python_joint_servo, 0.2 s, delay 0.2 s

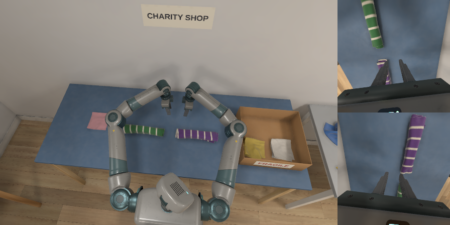R joints 100 17 -82 73 100 -98 -32, 693 -50 1009, 0 11 -99, -100 1 0, 40. L joints 103 20 -86 74 103 -95 -33, 692 65 1011, 1 -12 -99, 100 1 0, 39. Torso joints 591. Base. Camera -91 -36 2245, 53 7 -85, 11 -99 -2
right.servo_j([1.754, 0.300, -1.430, 1.271, 1.739, -1.709, -0.557])
right.gripper.move(0.040)
left.servo_j([1.796, 0.344, -1.501, 1.299, 1.800, -1.656, -0.573])
left.gripper.move(0.039)
torso.move(0.591)
base.move(0.000, 0.000, 0.000)

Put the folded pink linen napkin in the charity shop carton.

base.move(0.003, 0.132, -0.001)
